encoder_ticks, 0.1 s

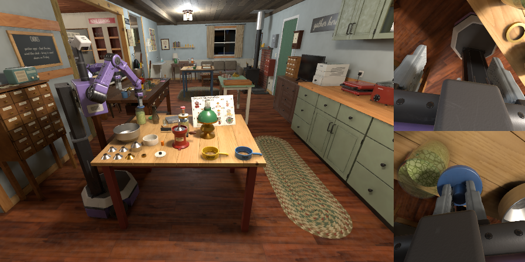R joints 148 -11 30 102 5 -53 53, 448 -19 222, 0 0 -100, -2 -100 0, 21. L joints 148 66 59 132 83 116 -158, 344 226 361, 0 0 -100, 0 -100 0, 94. Torso joints 764. Base. Camera -140 -1699 730, 54 72 -43, 79 -61 -2
3731,1919,2389,3204,2099,1440,2653,21,3735,2803,2721,3544,2992,3362,248,94,764,0,0,2048

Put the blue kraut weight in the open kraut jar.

3668,1874,2437,3101,2075,1394,2741,16,3735,2804,2720,3544,2991,3363,246,94,764,0,0,2048
